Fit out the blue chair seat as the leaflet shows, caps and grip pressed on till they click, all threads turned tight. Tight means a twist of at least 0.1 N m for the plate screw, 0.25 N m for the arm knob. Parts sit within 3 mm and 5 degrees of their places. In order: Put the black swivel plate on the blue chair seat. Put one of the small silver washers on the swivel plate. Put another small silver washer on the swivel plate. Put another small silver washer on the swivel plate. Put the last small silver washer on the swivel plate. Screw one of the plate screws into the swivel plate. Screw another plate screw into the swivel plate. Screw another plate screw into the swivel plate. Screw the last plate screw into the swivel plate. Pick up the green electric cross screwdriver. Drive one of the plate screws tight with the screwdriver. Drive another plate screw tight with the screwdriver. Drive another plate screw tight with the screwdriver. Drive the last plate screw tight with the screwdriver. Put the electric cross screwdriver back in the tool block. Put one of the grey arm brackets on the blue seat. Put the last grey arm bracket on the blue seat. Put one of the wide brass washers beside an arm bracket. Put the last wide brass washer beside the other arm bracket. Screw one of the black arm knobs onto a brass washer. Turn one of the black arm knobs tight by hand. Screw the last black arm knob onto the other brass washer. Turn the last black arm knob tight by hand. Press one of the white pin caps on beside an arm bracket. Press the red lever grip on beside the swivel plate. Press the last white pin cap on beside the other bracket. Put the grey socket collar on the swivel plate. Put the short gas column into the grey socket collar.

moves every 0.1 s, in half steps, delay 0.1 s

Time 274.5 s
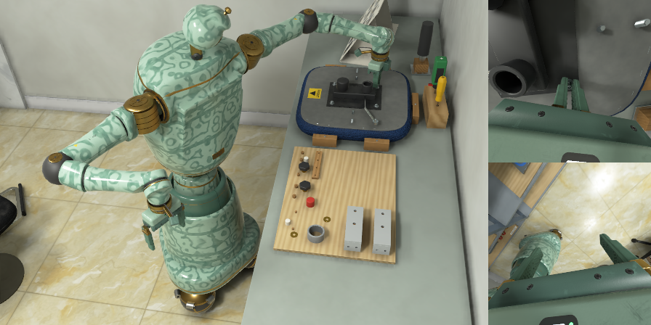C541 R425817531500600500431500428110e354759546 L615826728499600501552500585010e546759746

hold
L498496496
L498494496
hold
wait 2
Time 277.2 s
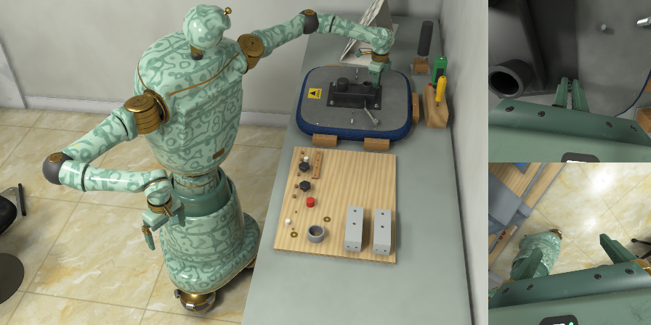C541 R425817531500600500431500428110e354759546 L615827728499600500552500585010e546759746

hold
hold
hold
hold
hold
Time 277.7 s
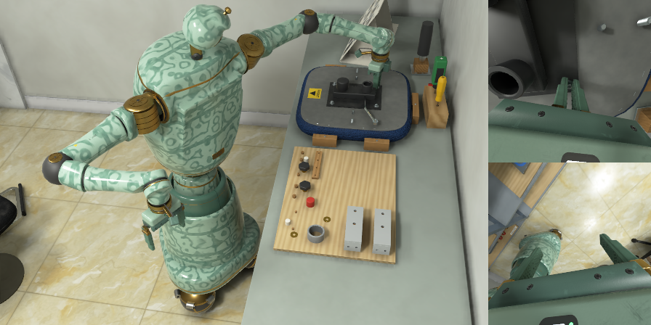C541 R424817531500600500431500428110e354759546 L615827728499600500552500585010e546759746

hold
hold
L500498500500500500512
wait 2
L498494500
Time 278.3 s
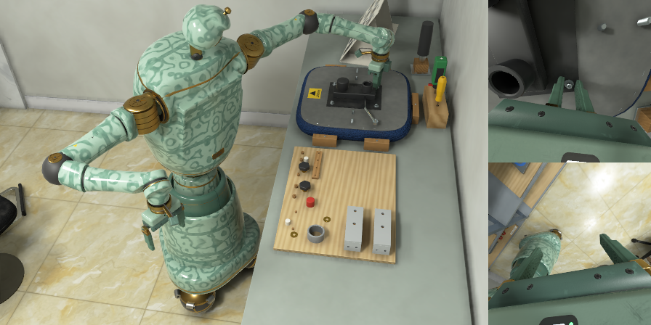C541 R424818531500600500431500428110e354759546 L615827728499600500552500585022e547759746

L500486498500500498500
L500470498500494496500
L500452500500486496500
L502446504500464496500
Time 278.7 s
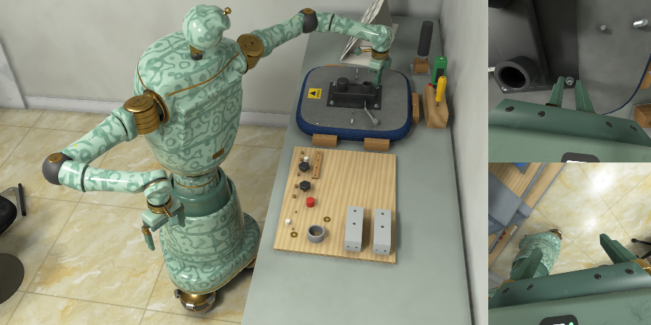C541 R424818531500600500431500428110e354759546 L615821727501600500548499588022e545758747

L504448506498438494500
L506454508498420492500
L506462510498414490500
L505470512496414490500
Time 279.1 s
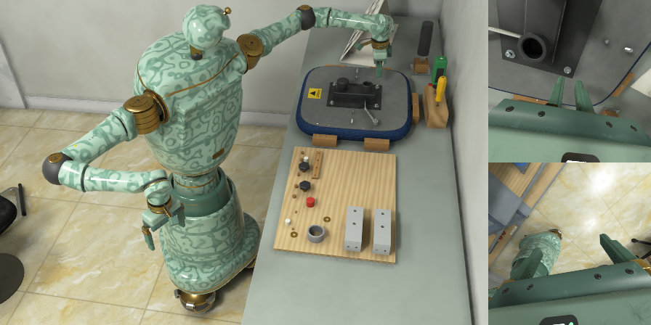C541 R424818531500600500431500428110e354759546 L616812729505600501505498600022e544756749

L506474510494414490500
L506474510492414490500
L506476510493414488500
L506476510491414488500
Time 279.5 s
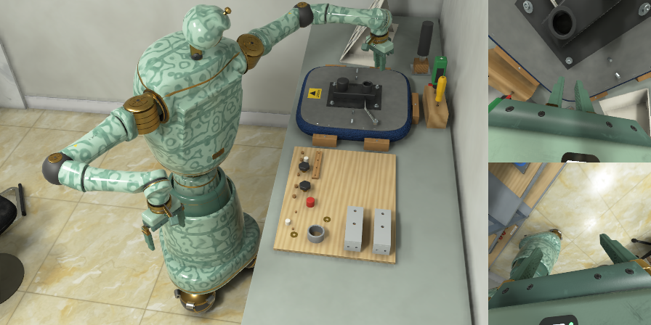C541 R424818531500600500431500428110e354759546 L618806731512599503445504583022e542754750

L506476510489414487500
L506476510489416487500
L504478510486420489500e492500508
L504484508488440491500e492498506
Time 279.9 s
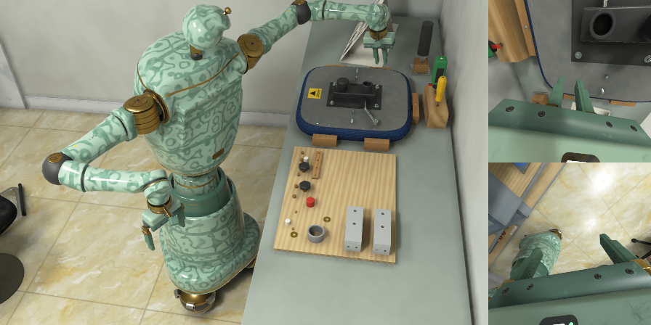C541 R424818531500600500431500428110e354759546 L619801733519598505406517529022e539752753

L502492504e498500502
L500500502500494500500
hold
hold
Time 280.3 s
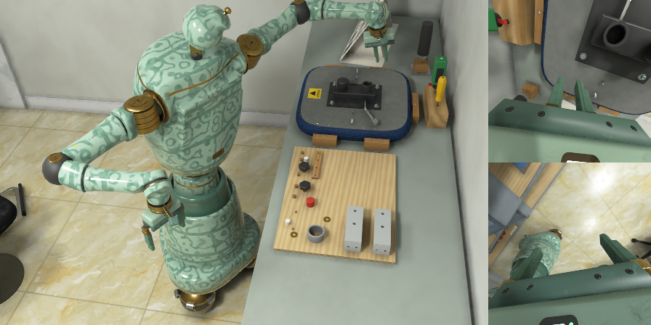C541 R424818531500600500431500428110e354759546 L619800734520598505403519516022e539752753

R500494500 L498492500e496492502
R500480500e498478502 L498480500e496474502
R498464502e498464504 L498462502e496456502
R498452504e498454504 L498450502500500498500e498448502
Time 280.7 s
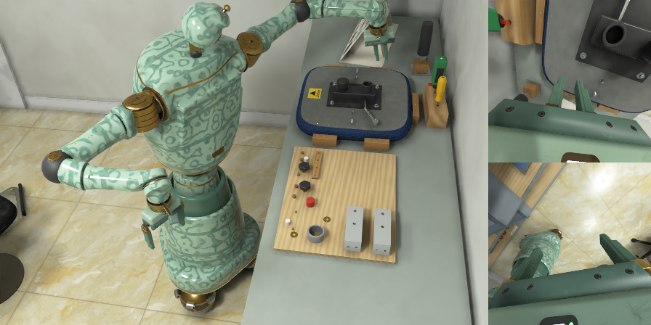C541 R425815531500600500431500428110e354757546 L619797734520598505403519516022e539749753

R500444502e498452504 L498442500e498450502
R500444500500500500500e498454502 L500444500e500458500
R500452500e498458502 L500452500e502464500
R500462500e500460502 L500462500e502470500
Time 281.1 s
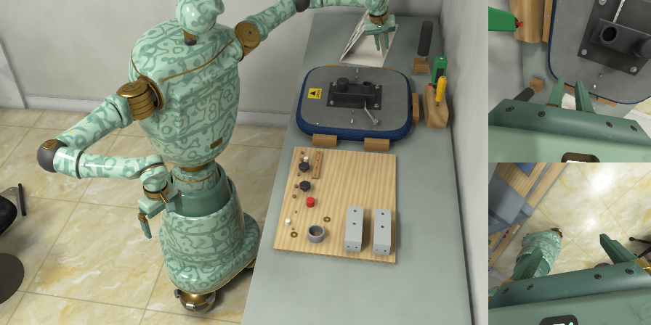C541 R424803531501600500431500428110e354747547 L619786734521598505403520516022e539739753

R500464500e500462502 L500464500e502470498
R500464500e500464502 L500466500e502474498
R500470500e500468502 L500470500500500502500e502476498
R500482500e502472500 L500482498e504478498
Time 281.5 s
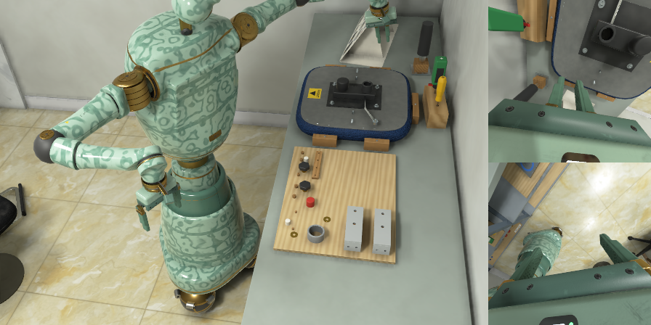C541 R424795531500600500431500428110e354739547 L619778734521598505403520516022e539733753

R500494500e502484500 Le502488500
R500500500e502496502
Re500502502
Re500502502
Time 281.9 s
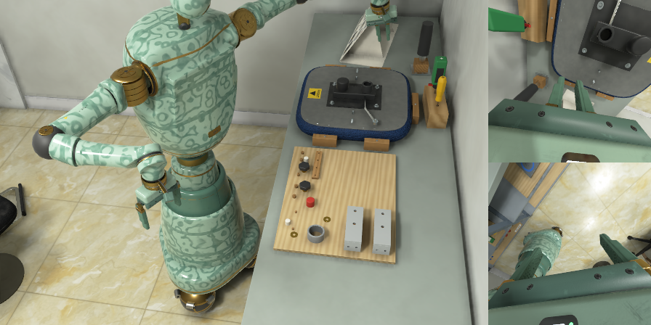C541 R425794531500600500431500428110e354736547 L619777734520598505403519516022e539730753

Re500502502
hold
hold
B499501498
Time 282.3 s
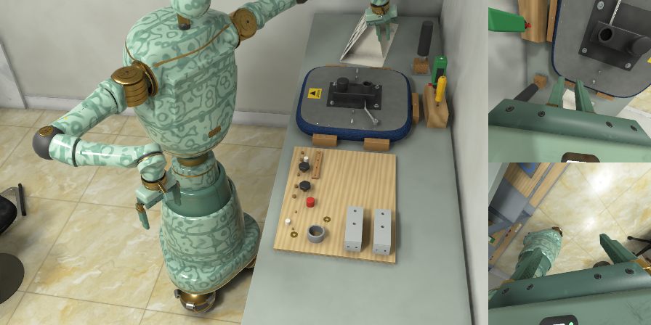C541 R424794531500600500431500428110e354736547 L619777734520598505403519516022e539730753

B497505494
B494512488
B490518481
B487524475
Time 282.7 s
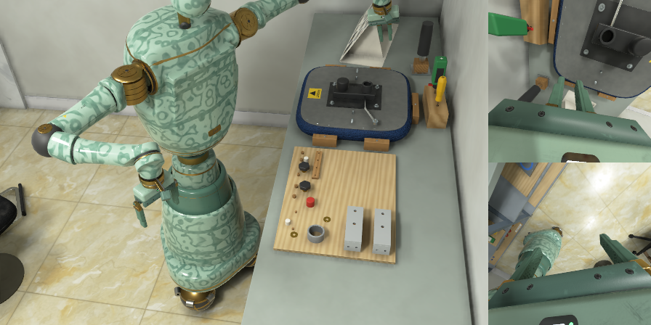C541 R421795536500600500429500430110e352736555 L622777732520598505404519520022e543730754

B485529469
B483534465
B481537461
B480539458
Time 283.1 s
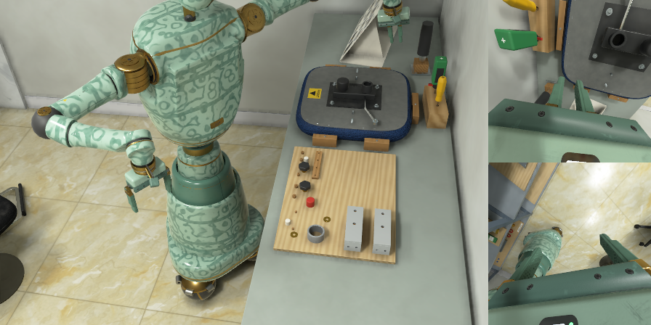C541 R414795549500600500423500436110e347736571 L631777728520598503406519528022e552730756

L500500502 B479541456
B479542455
B479542456
B479541457
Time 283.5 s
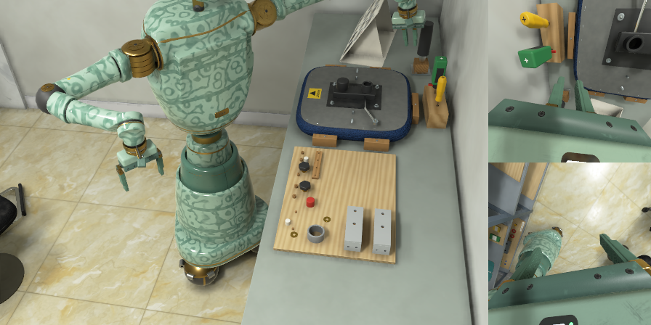C541 R405794571500600500415500447110e341736600 L643777720521598500410519540022e569730758

B480538460
B482535463
B484531467
B486526472
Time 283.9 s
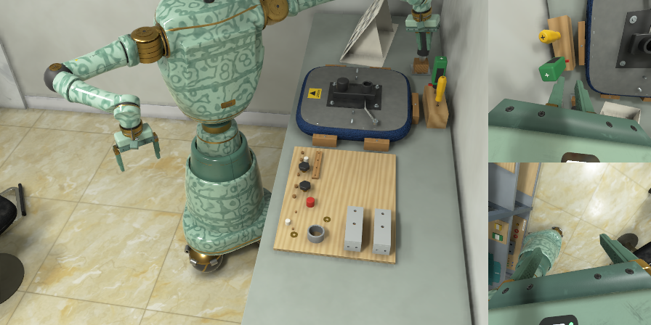C541 R399794592500600500410500457110e340736629 L654777712521598498415519550022e584730758

B489521478
B492515484
B495509491
hold
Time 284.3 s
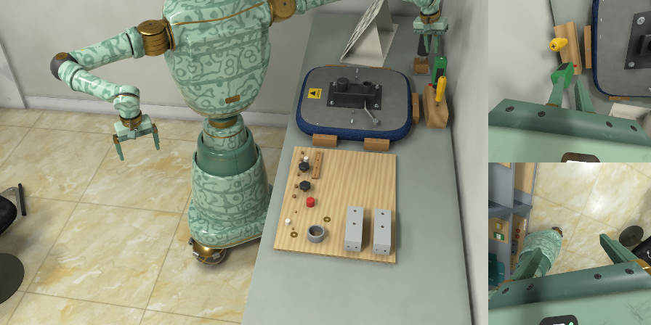C541 R398794603500600500407500463110e340736647 L659777707520598497419519555022e594730757

hold
hold
hold
hold
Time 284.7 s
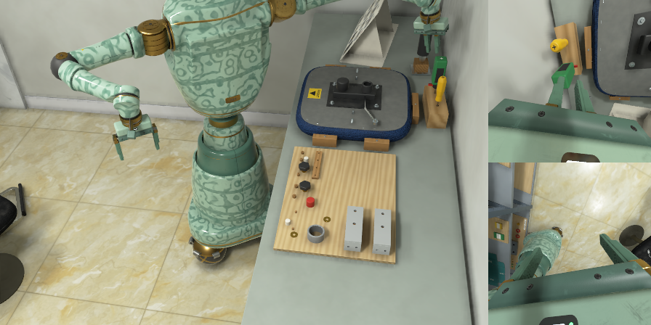C541 R397794603500600500407500463110e340736647 L659777707520598497419519555022e594730757

L504502505493470499540
L505504507485442495540
L506504509481428495533
L506504510479426496500
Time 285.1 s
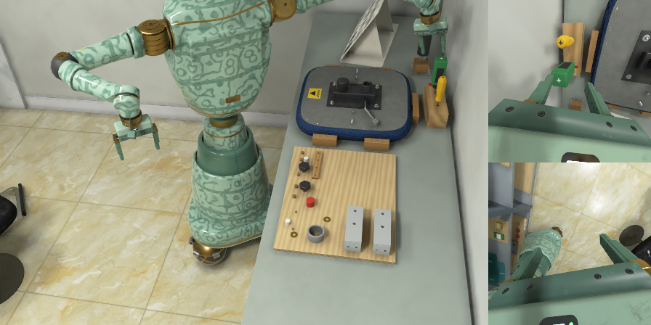C541 R398794603500600500407500463110e340736647 L660778708524597496406525522067e593727759

L508506510477426496500
L507506508477426496500
L507504508475426497500
L506504510474428495500
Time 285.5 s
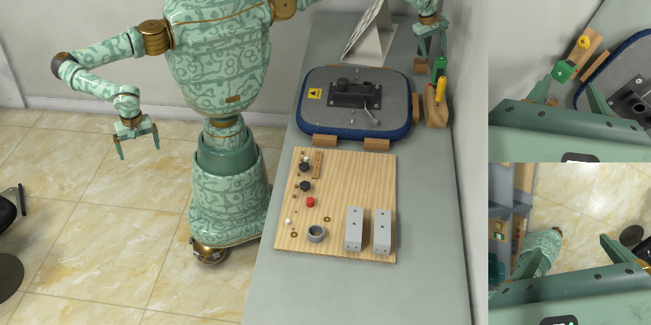C541 R398794603500600500407500463110e340736647 L661779710529596495408526473067e592723761

L506504510473428496500
L508504510473428496500
L507504508471428497500
L506506509470430499500
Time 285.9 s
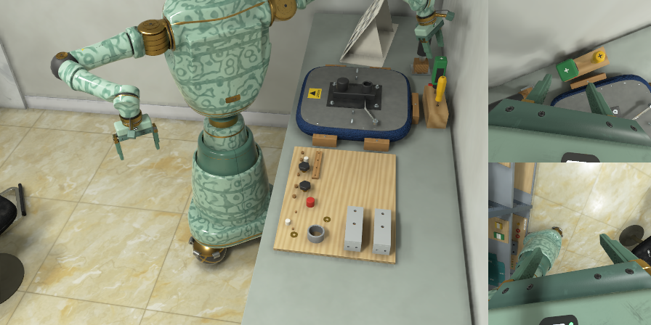C541 R398794603500600500407500463110e340736647 L663780712535593494437519425067e590719763

L506504510470432499500
L506504509471438498500
L504502505482460498500
L501500502
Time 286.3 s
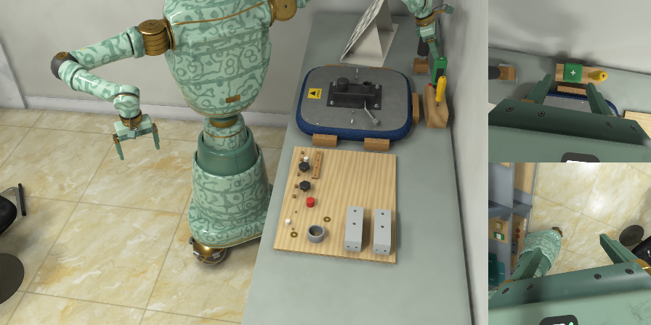C541 R398794603500600500407500463110e340736647 L664781713540591492480500402067e589715764

hold
hold
L507522495500498500500
L513546490500494500500
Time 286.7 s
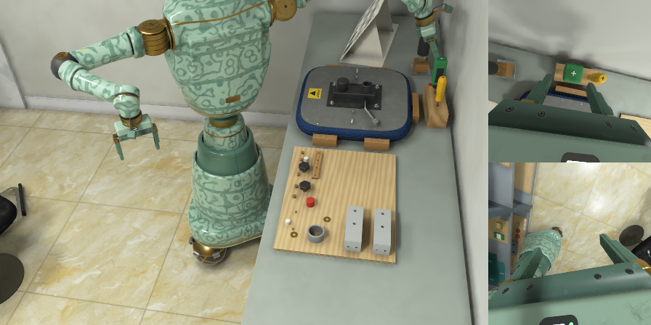C541 R398794603500600500407500463110e340736647 L664781713540591492481500402067e589714763

L519558488500494500500
L520554490499494498500
L519550494
L518546497
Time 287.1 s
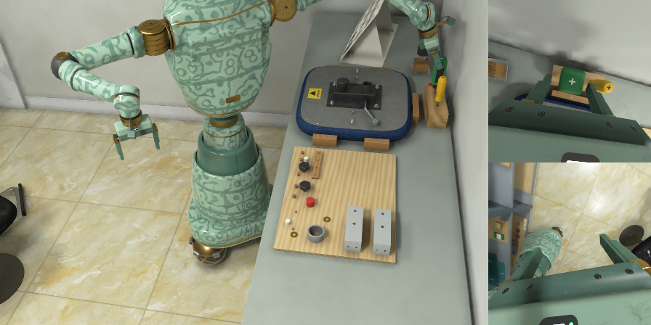C541 R398794603500600500407500463110e340736647 L669795711540591494486500401067e593725759

L519544499
L517540500
L511524500
hold
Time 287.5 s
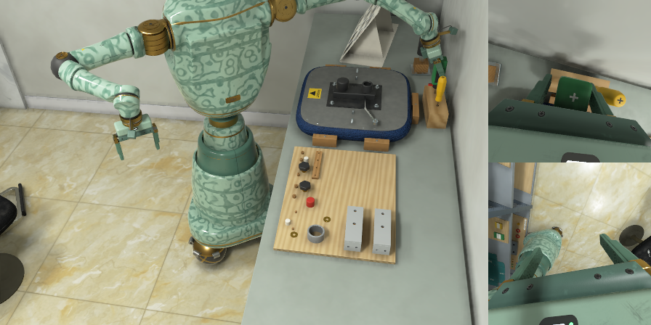C541 R398794603500600500407500463110e340736647 L672803711540591494485500401067e594733756

hold
hold
L500498500500500500460
L500498500500500500460
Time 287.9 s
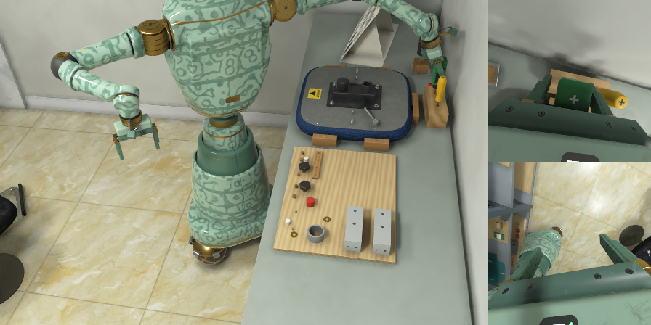C541 R398794603500600500407500463110e340736647 L672803711541591494485500401067e594733756

L500498500500500500460
L500500500500500500460
L500496500
L500472500
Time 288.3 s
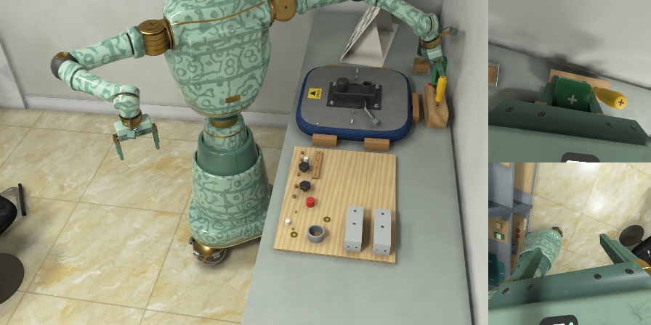C541 R398794603500600500407500463110e340736647 L672803710541591494485500401042e594733756

L501444502
L498424501500500500500
L496418500
L487412494500502500500
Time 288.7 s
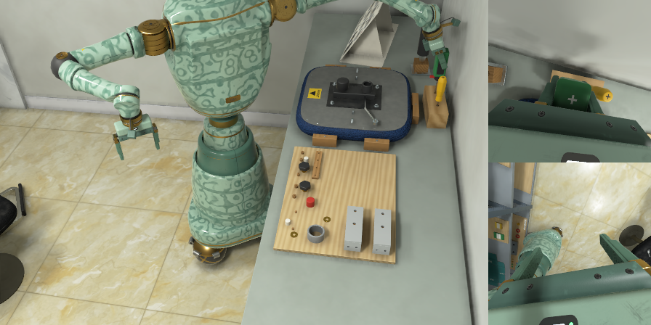C541 R398794603500600500407500463110e340736647 L672789710540591494485500401042e593728758

L473414485501506502500e491470514
L436428463501516504500
L404448442502524506500
L385470427504528505500
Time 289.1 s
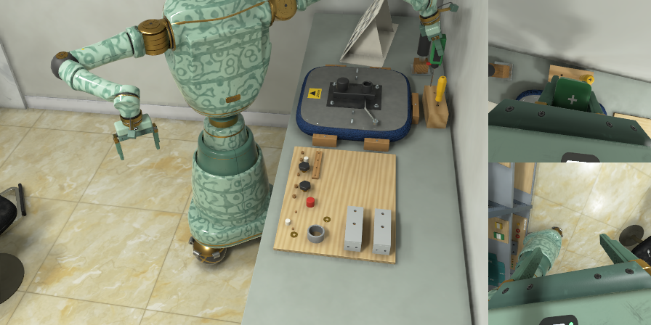C541 R398794603500600500407500463110e340736647 L663776705539592492478501403042e592722761

L382484420502530506500
L382496416502532506500
L387498416500532506500e510520487
L393500416500530506500e519544477
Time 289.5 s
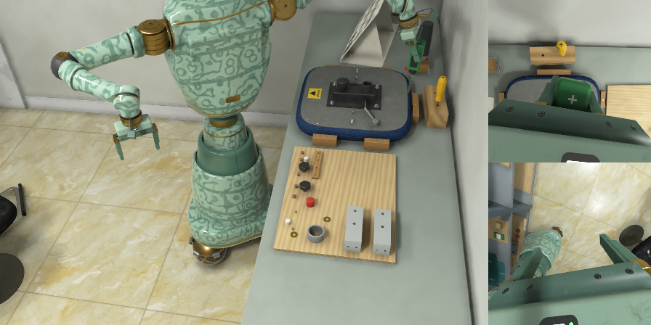C541 R398794603500600500407500463110e340736647 L636773687533593486455502411042e590717761

L398500416500528506500e528584463
L411504423500524504500e531644442
L425502431499522503500e522654426
L432500432499522503500e510612418
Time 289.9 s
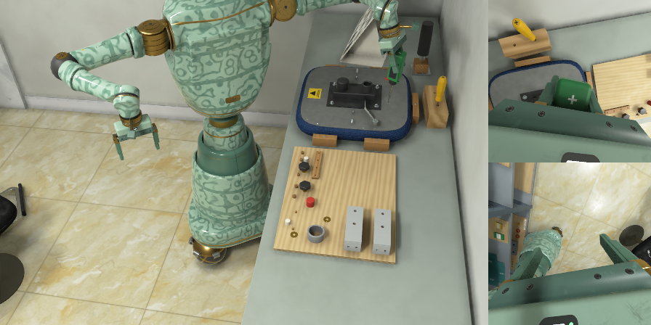C541 R398794603500600500407500463110e340736647 L617773671527594481439501421042e596742751

L422498419499524503500e505572405
L410498403499528503500e501556394
L406496393498532501500e493544386
L409496390496532501500e485536387
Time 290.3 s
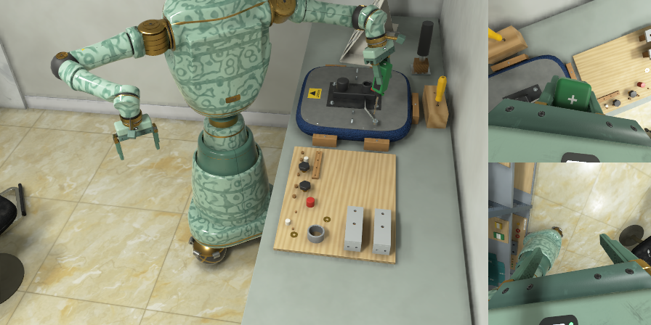C541 R398794603500600500407500463110e340736647 L600773652521595475424500435042e596754729

L411496389496532501500e477530382
L417498389496532500500e467526384
L419498384496530500500e454524385
L423498382496530500500e441522386
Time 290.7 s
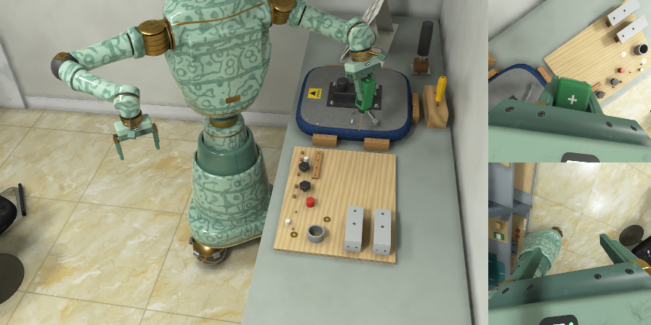C541 R398794603500600500407500463110e340736647 L582773627515594469411499454042e589760704

L427498381496530500500e430522388
L430498379493530499500
L434498378493530499500
L439498380492530497500
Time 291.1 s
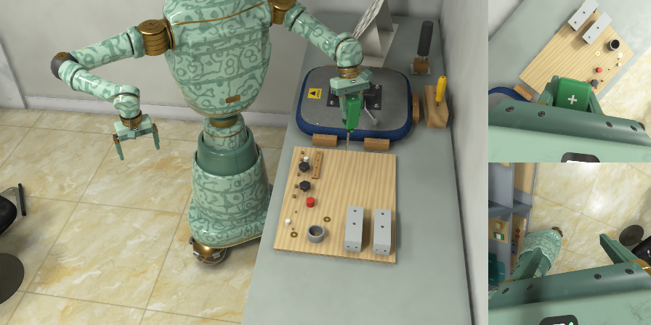C541 R398794603500600500407500463110e340736647 L567772602508593464403499474042e572762681

L450498397492524497500
L465500423495518498500
L482500455496510500500
hold
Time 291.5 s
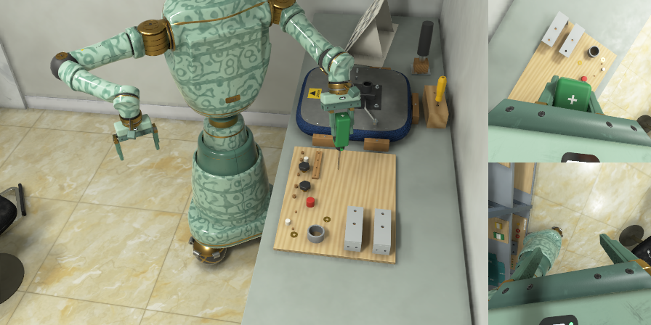C541 R397794602500600500407500463110e340736647 L559772584505591460401500488042e560758669

hold
L503500503500500500500
hold
hold
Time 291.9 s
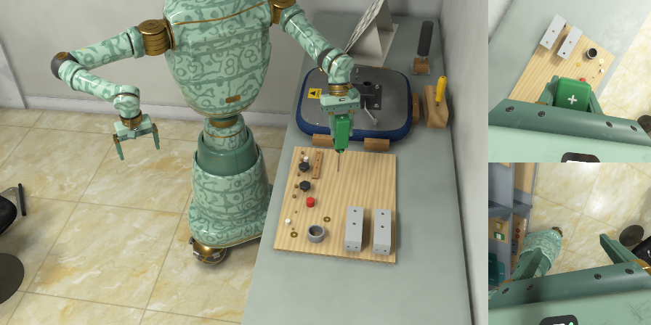C541 R398794603500600500407500463110e340736647 L559772584505591459401500489042e560758669

B499500504
B498499513
B496498526
B493498538
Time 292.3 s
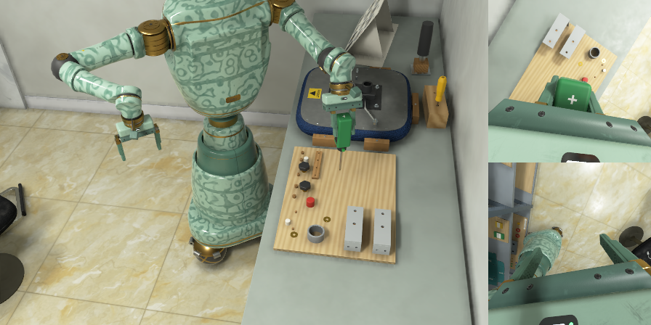C541 R401794601500600500409500459110e343736643 L563772588506591459401500485042e562758674

B491497550
B490496559
B489496567
B487496573
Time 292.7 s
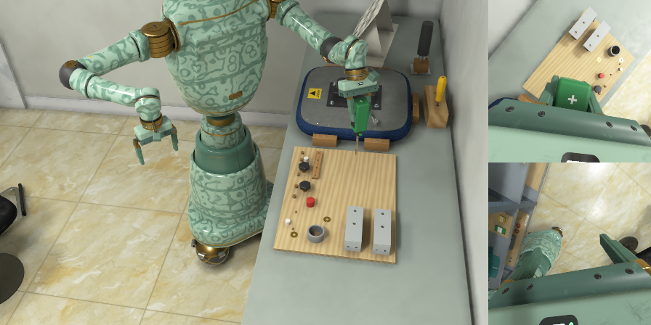C541 R417794597500600500415500447110e351736633 L579772607512591461404500471042e565758688

B486495577
B486494580
B487494579
B487495577
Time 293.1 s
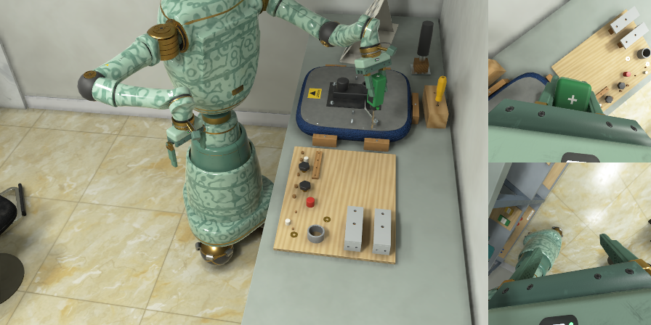C541 R446794596500600500432500427110e375736611 L600772647521591465415500447042e565758725

B488496572
B488496566
B490496557
B492497548
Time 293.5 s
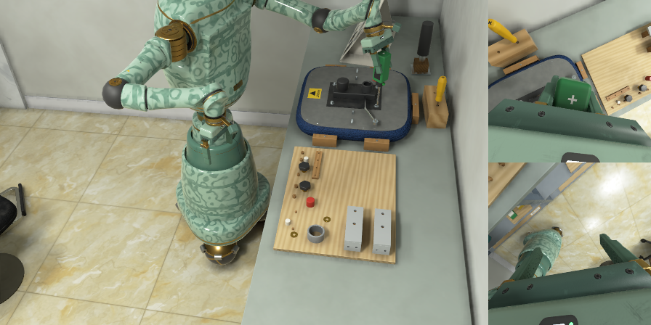C541 R466794599500600500446500416110e391736603 L608772677527591469425500433042e561758745

B494498537
B495499525
B498499513
hold
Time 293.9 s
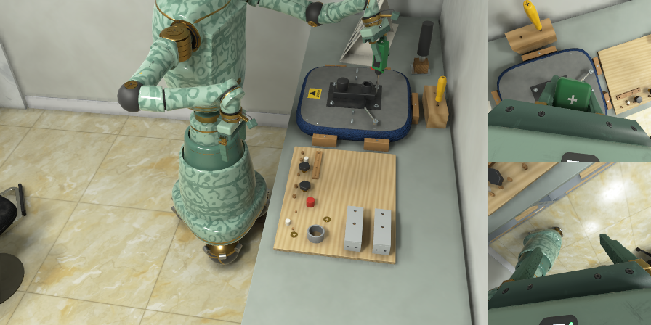C541 R476794602500600500454500411110e403736598 L610772694530591472432500426042e556758759

hold
hold
hold
L496514499
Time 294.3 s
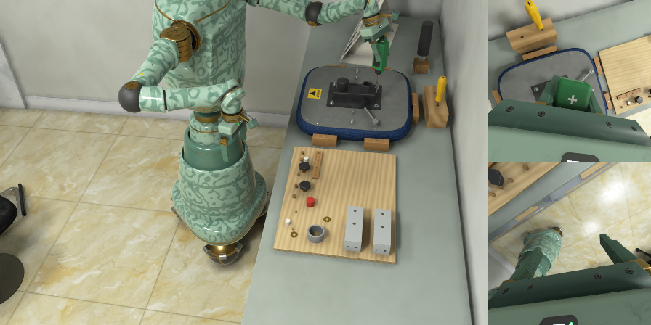C541 R476794602500600500455500411110e404736598 L610772694530591472433500426042e556758759

L498534495
L498544495500502500500
L498538499
L497520501
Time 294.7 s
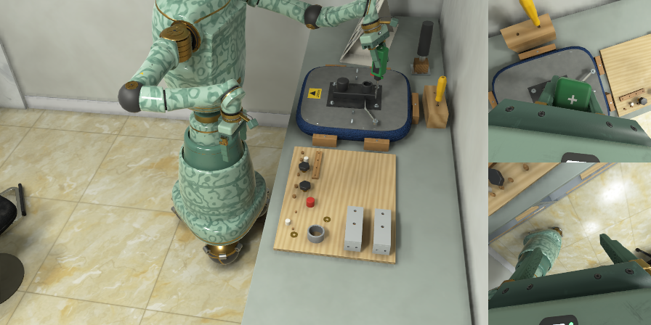C541 R476794602500600500455500411110e404736598 L610780693530591472432500427042e555761760

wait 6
L497496501
hold
hold
hold
L505506504
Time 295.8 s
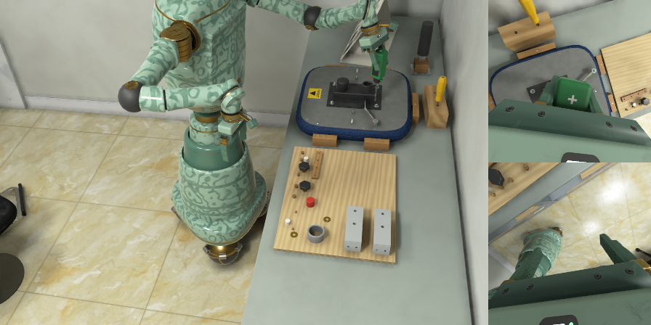C541 R476794602500600500455500411110e404736598 L610782693530591472432500427042e554763760

L509516505
L507518505
L501512503
L498504499498500499500
